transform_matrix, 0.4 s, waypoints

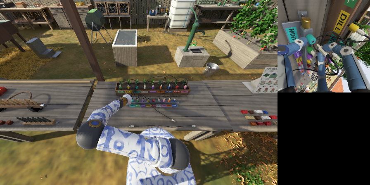R 536 219 105, 69 -30 -66, 60 -27 75, 35, tips 0 -52 146, 11 -1 143, -12 -2 143. Base. Head 0 51. Camera 16 151 825, 63 0 -78, 0 -100 0
matrix: 0.400 0.603 0.690 0.536 0.916 -0.270 -0.295 0.219 0.009 0.751 -0.660 0.105; gripper: 0.035; thumb: 0.000 -0.052 0.146; index: 0.011 -0.001 0.143; middle: -0.012 -0.002 0.143
base: 0.000 0.000 0.000
head: -0.005 0.893

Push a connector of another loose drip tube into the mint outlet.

matrix: 0.400 0.601 0.692 0.537 0.917 -0.267 -0.297 0.216 0.007 0.753 -0.658 0.099; gripper: 0.020; thumb: 0.000 -0.053 0.146; index: -0.008 -0.002 0.131; middle: 0.008 -0.002 0.131
head: -0.004 0.893
